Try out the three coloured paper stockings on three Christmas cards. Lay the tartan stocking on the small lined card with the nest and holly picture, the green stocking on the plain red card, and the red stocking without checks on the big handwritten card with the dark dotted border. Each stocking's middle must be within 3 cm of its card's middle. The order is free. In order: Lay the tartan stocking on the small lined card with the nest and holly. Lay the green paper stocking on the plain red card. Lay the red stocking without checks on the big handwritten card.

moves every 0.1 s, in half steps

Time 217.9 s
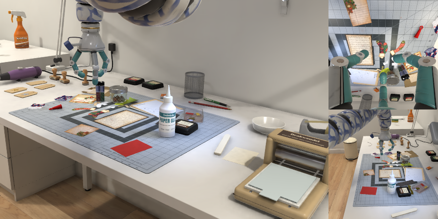C518 R441570539500600500463500593055t500456646i527516634m473516634e467494478

Rt500512487i498499498m502499498
Rt500511491i497498500m503498500
Rt500509495i498499500m502499500
R498498496t500507498
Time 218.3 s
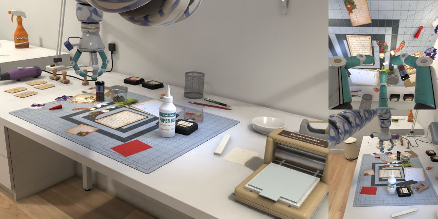C518 R441570539500600500463500593038t500471633i522513633m478513633e467494478

Rt500498503i497498499m503498499
Rt500501500i489494494m511494494
Rt500502500i500500501m500500501
Ri502501501m498501501
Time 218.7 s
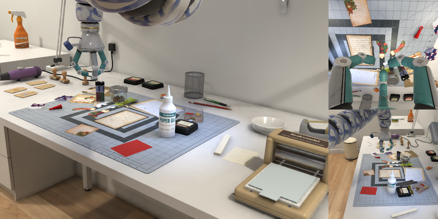C518 R441570538500600500463500593026t500473633i516509630m484509630e467494478

hold
R499494498
R499480498e501482502
R499464498e501466502
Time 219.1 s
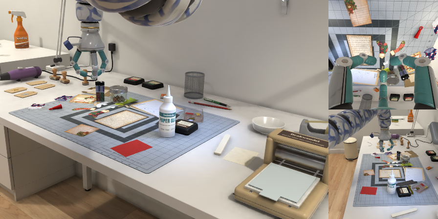C518 R441570538500600500463500593032t500475633i521512632m479512632e467493478

R499454498e501454502
R499460498e501458502
R499474498
hold
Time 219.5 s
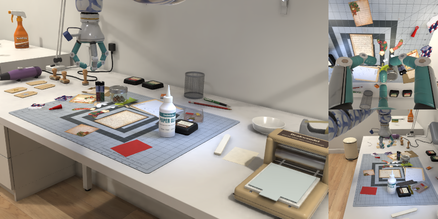C518 R441563538500600500463500593032t500475633i521512632m479512632e467486478

hold
R499496498
hold
hold
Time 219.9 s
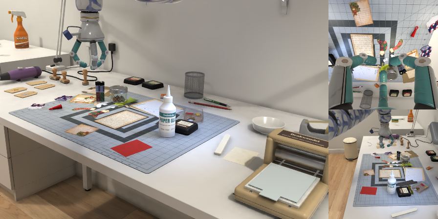C518 R441562538500600500463500593032t500475633i521512632m479512632e467486478

R497522499503502501500e504494500
R497548499505502502500e513494500
R500580496506502503500
R499598498509500504500
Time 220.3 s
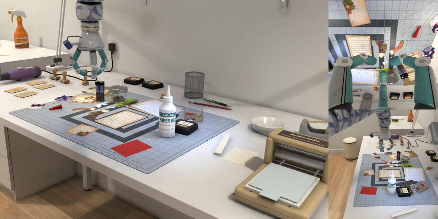C518 R441572538499600502464498593032t500475633i521512632m479512632e468486478

R498612496509500504500
R498614496508500502500
R496608497508500502500
R496598497509500504500
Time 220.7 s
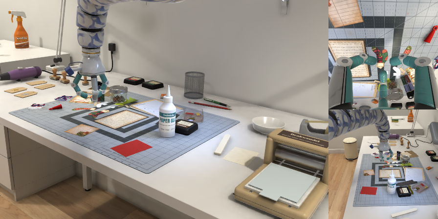C518 R441591538498600506464493593032t500475633i521512632m479512632e468495477

R499578498509500504500
R499558498509500504500
R500542496
R499530498
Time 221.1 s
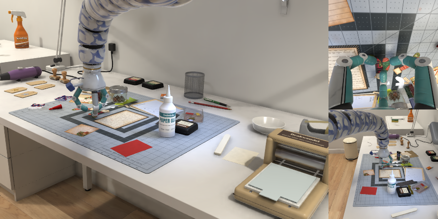C518 R441602538495599510464489593032t500475633i521512632m479512632e469502476

R497518495
R493506488
R487502475
R477500462
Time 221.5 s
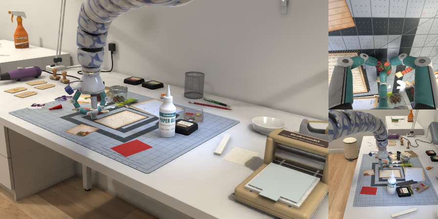C518 R440603536496599510464489593031t500477631i521512632m479512632e468502475

R468500449
R466500441t500497502e473448478
R468502445e465444485
R479502457e468450490
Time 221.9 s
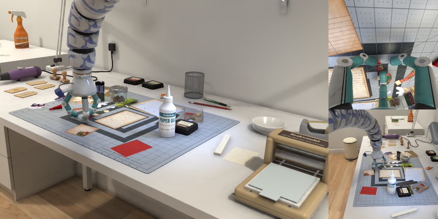C518 R434603527495599511464488593031t500477631i521512632m479512632e465496472

R489502472t500497502
hold
Rt500496503
hold
hold
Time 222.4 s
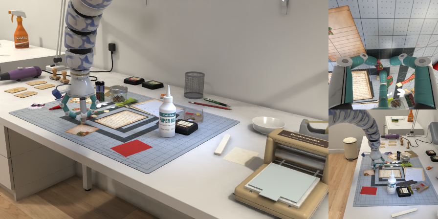C518 R434603525496599511464488593032t500476632i521512632m479512632e463492471

R496492497
R498484501
R512482514496498497500
R527484529488498495500t500501499
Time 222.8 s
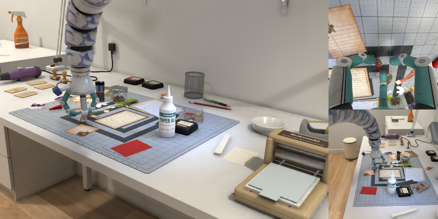C518 R435601526496599510464490593034t500473634i521512632m479512632e463492471

R539490543483498493500t500502498
R544496549483498493500
R541504539488498495500t500502499
R528514523t500501500
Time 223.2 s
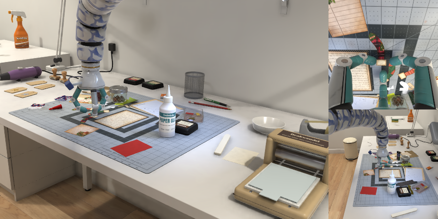C518 R442601533499600500463500593032t500475633i521512632m479512632e465496479

R515520510
R506524503501500497500
R502518499
R499510498
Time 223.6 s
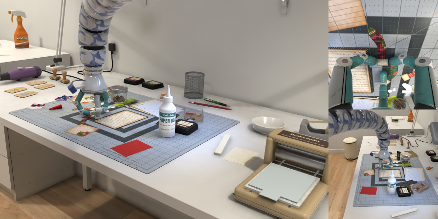C518 R443604534500600500462500593032t500476632i521512632m479512632e465500481

Rt500504501i496498501m504498501
hold
hold
Rt500503500i496498500m504498500
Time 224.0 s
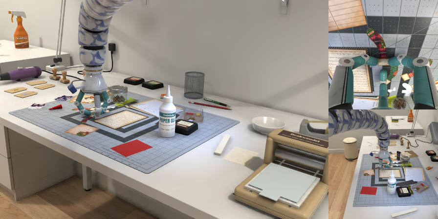C518 R443603534500600500462500593025t500479633i518511632m483510632e465500481

Rt500504500i496497500m504498500
Rm503498500
Rt500504500
Rt500500499i499499500
Rt500502499i496497498m504498498
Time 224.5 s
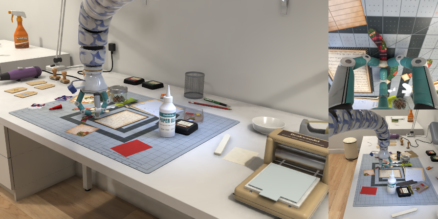C518 R443604534500600500462500593019t500481632i515510632m486508632e465500481

Rm504497498
Rt500503499i496497498
R498502496
R497500499m502499499
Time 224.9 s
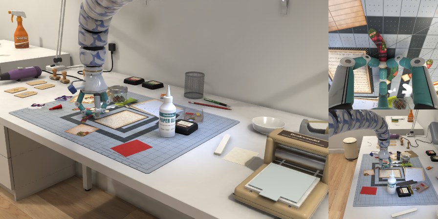C518 R443604534500600500463500593015t500482631i514508631m489506631e465500481

R497498499i497498499
R497496499t500502500m503499499
Rt500503499
R498494496i496498498
R498490496t500503499m503499499
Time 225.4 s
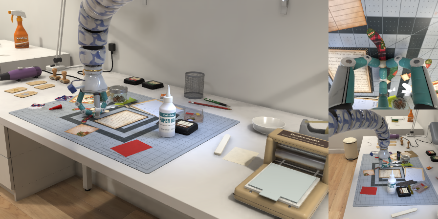C518 R443603534500600500462500593012t500483632i513508631m490505630e465500481

R499486498
R500478500i497498499m501500500
R500470500t500501500i498498500m500500501
R500462500i499499500
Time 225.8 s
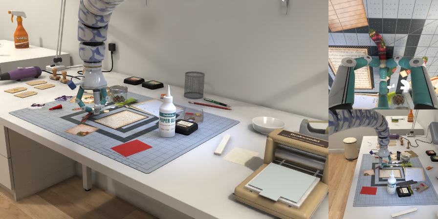C518 R443600534500600500462500593011t500484632i512508632m491505630e466497481

R499458498
R499470498m500501501
Rt500501500
Ri499499500
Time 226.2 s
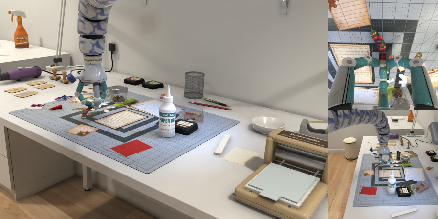C518 R443595535500600500463500593012t500484633i512508632m490506632e466493480

hold
hold
hold
hold
R499498498
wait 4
Re512580471
Re512592467
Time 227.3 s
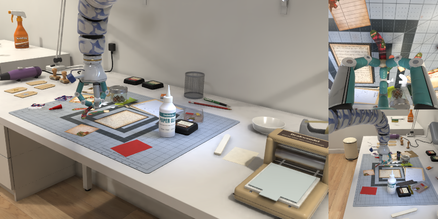C518 R443595534500600500462500593012t500484633i512508633m490506632e466494480

Re509594466
Re504576473
Re496554475
Re492536484
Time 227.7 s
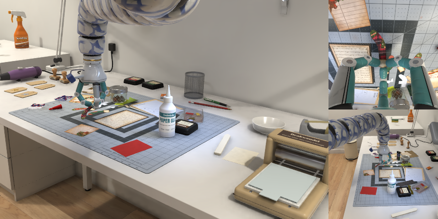C518 R443595535500600500462500593012t500484633i512508633m490506632e467507475

R499498498e486534487
Re485530490
Re484530491
Re485526492
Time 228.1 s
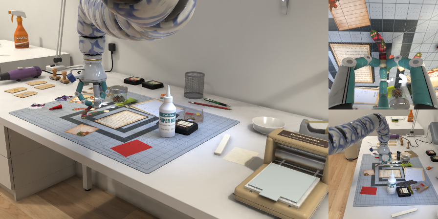C518 R443594535500600500463500593012t500484633i512508633m490506632e465512473

Re480530492
Re483524493
Re482524492
Re479526495
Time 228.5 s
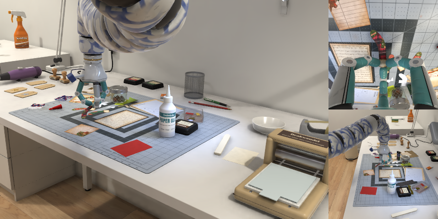C518 R443595535500600500463500593012t500484633i512508633m490506632e462517471

Re480524492
Re481522494
R502500499e485520497
R500496491e481522490
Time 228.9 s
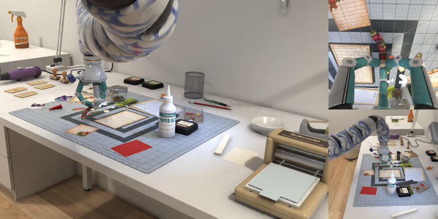C518 R443595534500600500462500593012t500484633i512508633m490506632e458521470

R499492473e473528471
R499492451e465532451
R498492433e460526433
R499490426e454516427
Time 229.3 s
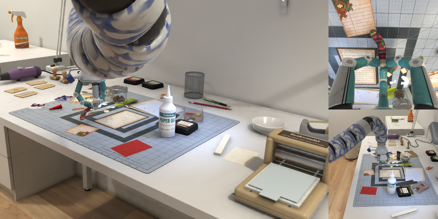C518 R443594528500600501462499593012t500484633i512508633m490506632e453526463

R499496421e446516425
R498506420
R498514424
R498518433
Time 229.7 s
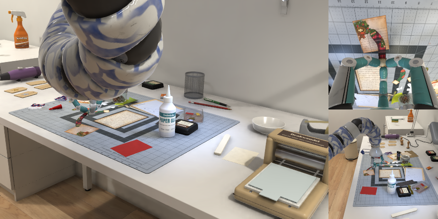C518 R443594515499600500462499593012t500484633i512508633m490506632e442530449

R499518451
R498530471
R501534488
R499534498
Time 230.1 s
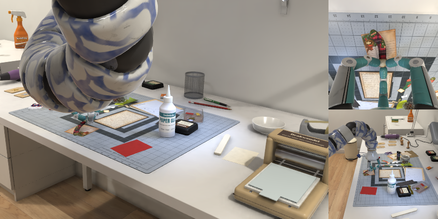C518 R443599508500600500463500593012t500484633i512508633m490506632e438534443

R500526500
hold
hold
hold
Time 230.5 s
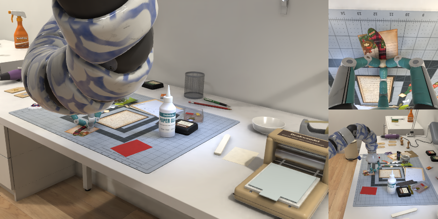C518 R443602509500600500462500593012t500484633i512508633m490506632e438536443

hold
Ri500499500m499500501
R499496498t500499500i502501500m496502501
R499486498t500493500i507504500m490505501
R498472501t500492500i508504500m489506501
R501460511500506500500t500493500m492505500
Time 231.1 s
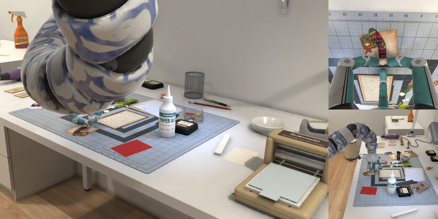C518 R443601508500600500462500593025t500479633i517510633m483510633e438535443

R505454527500512500500i504502500
R511458551500524500500
R515466571500532500500m499500500
R519482578500538500500
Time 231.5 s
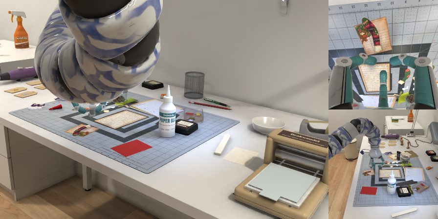C518 R444594516500600500473500596033t500475633i521512633m479512633e444530451

R520490580500538500500e572480584
R518498576501538502500
R517498579503536501500
R519502578503536501500e553472578
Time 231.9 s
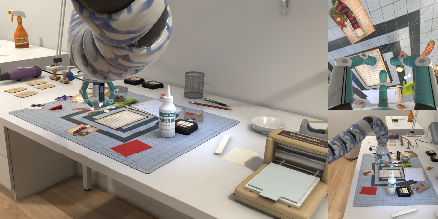C518 R448593530501600499496501600033t500475633i521512633m479512633e456525465

R518502576501538502500e542470578
R516500577501540502500e530462577
R512498569504542503500e529448566
R510496553503540501500e520440555
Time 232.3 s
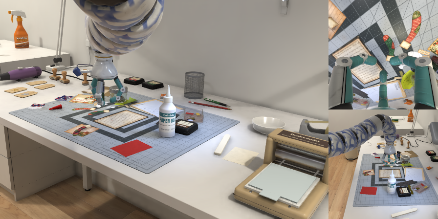C518 R452594543500600499519501598033t500475633i521512633m479512633e463518479

R506496533503530501500
R501498515
R499498507503506501500
hold
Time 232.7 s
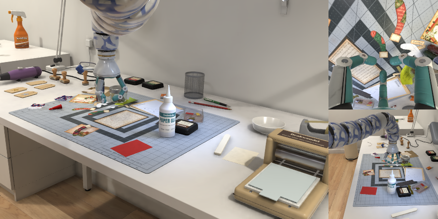C518 R452593548500600499532501595033t500475633i521512633m479512633e465511484

hold
R484508495506500499500
R468518492510498497500
R452528487512498496500
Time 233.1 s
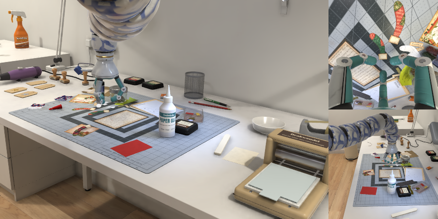C518 R450594547500600502532498595033t500475633i521512633m479512633e463515481

R449534484512498496500
R450528488513498495500
R461522491513496495500
R478524493
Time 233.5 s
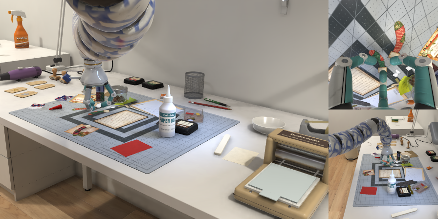C518 R442600546503600509530490595033t500475633i521512633m479512633e454525474

R492520498
R500514496
R501506493
R502500487
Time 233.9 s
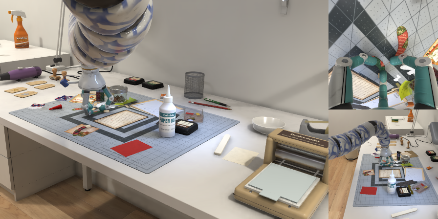C518 R441603545503599511529488595033t500476632i521512633m479512633e453528473

R502500483
hold
hold
hold
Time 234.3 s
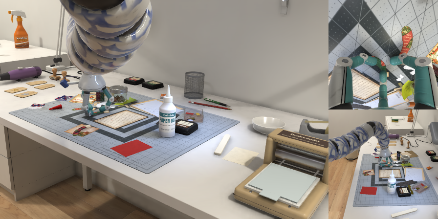C518 R442603543503599511529488595032t500476632i521512633m479512633e452530470

R499500498
hold
R499498498
R499490498
R503480501
R514480506495496503500
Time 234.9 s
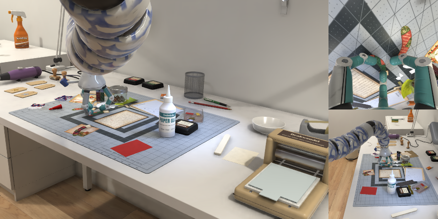C518 R442601543503599511529488595033t500475633i521512633m479512633e452530470

R532486513488492504500
R545494517484490504500e560436561
R551498516482490505500e559432564
R542498516487492505500e545436555
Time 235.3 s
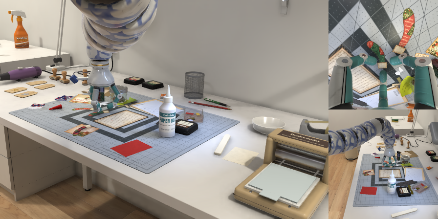C518 R449601546501600502524498597033t500475633i521512633m479512633e460521479

R530504509492492502500e531448538
R517516502e518466522
R506522499500494500500e509482513
R504518498e506492506
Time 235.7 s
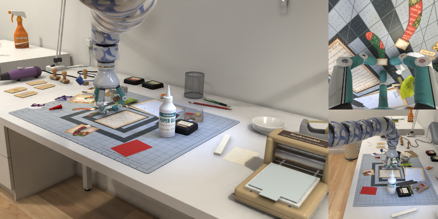C518 R452603547500600500520500598033t500475633i521512633m479512633e464514484

Re504498503
R501506497
Rt500503500i498499500m502499500
Rt500505500i496498500m504498500
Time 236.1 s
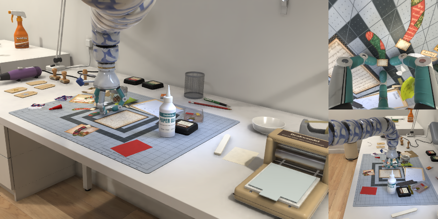C518 R452603547500600500520500598031t500477632i521512632m479512632e465513485

hold
Rt500504501i496498501m504498501
Ri497498501m503498501
Rt500503500i496497500m504498500
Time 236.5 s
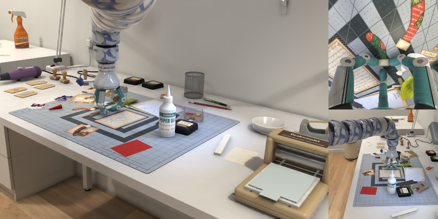C518 R452603547500600500520500598024t500480633i518511633m484509633e465513485

Rt500504500i496497500
Rt500502498i497497498m502499498
Rt500503498i495496497m504498497
R499504498m504498498
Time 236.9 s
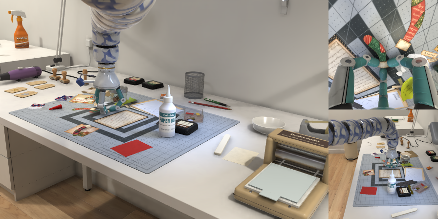C518 R452604547500600500520500598017t500482631i515509631m487508631e465513485

R499500498
R499498498t500502500
R499496498i497498499
hold
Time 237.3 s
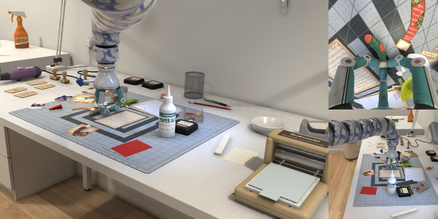C518 R452604547500600500520500598016t500483632i514508631m488507631e465513485

R499494498t500503499m503498499
R499492498
R499488498i497498499
R499482498t500503499i496497499
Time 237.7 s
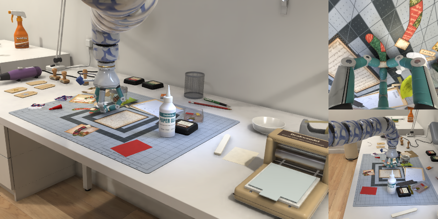C518 R452602547500600500520500598016t500483632i514509632m488507632e465513484

R499474498
R499464498i496497498m504498498
R501458497
R502464499i497498498m503498498
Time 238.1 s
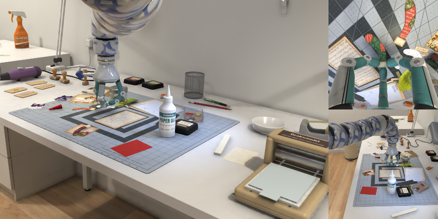C518 R452596547500600500520500598015t500483632i514508632m488507632e465513483

R499478498i498498499m502499499
Rt500502499i498499499
Ri499499499
Rm501499499
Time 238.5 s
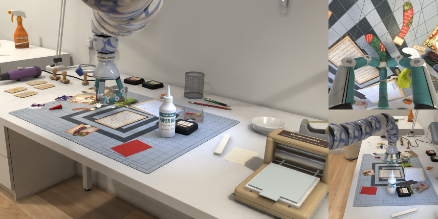C518 R452595547500600500520500598016t500483632i514509632m488507632e465512483

Rt500501500
R505498488
R511498474e509532470
R518498461e510544456
R522498452i499499500m501500500e505550450
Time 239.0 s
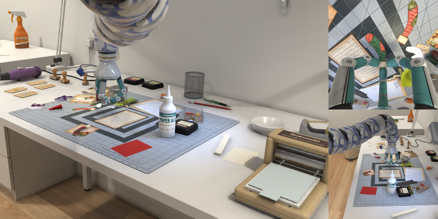C518 R454595544500600500520500598016t500483633i514509632m488507632e466517479

R524496447e498548445
R524498444e497538443
R526496443e494528442
R527496440e482530441
